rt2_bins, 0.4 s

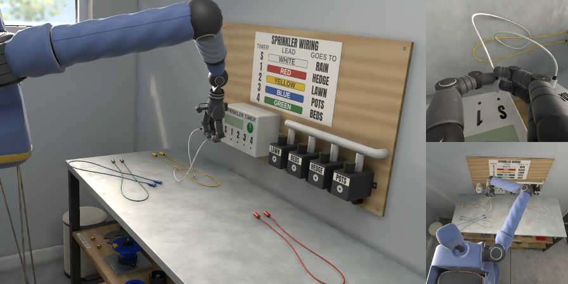R 881 -99 1066, 10 19 -98, 14 97 21, 0, tips 0 -14 159, 15 3 160, -15 14 161. Base. Camera -160 -1661 1583, 53 80 -27, 84 -54 6

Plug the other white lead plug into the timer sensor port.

0 143 129 128 127 124 128 255 128 128 128 128 128 128 128 128 128 128 128 128
